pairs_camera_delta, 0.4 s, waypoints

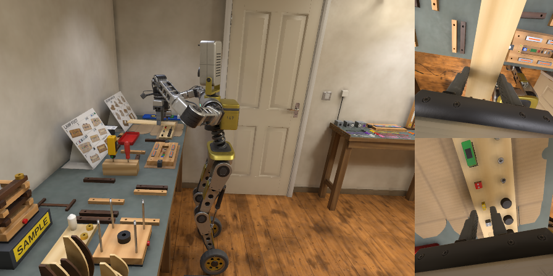R -362 -115 2156, -5 93 36, 100 4 3, 26. L -248 -89 1336, -5 94 35, 6 -34 94, 57. Base. Camera 742, 5 -93 -35

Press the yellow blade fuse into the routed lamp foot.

R: position x=+0 y=+18 z=+6 rotation rx=+0.1 ry=-0.3 rz=+0.0 | L: position x=+0 y=+0 z=+0 grip=-10 | base forward=+0 left=+0 turn_left=+0.0
